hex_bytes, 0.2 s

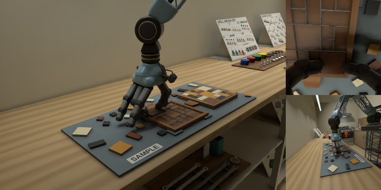R 19 346 767, 0 100 0, -75 0 -66, 38, tips 0 -33 158, 30 115 164, 0 29 160, -30 116 164. Camera 376, -1 35 94, 100 3 0

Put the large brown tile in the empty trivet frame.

7FF80B813800800800D88800800800800800800800800800800800800
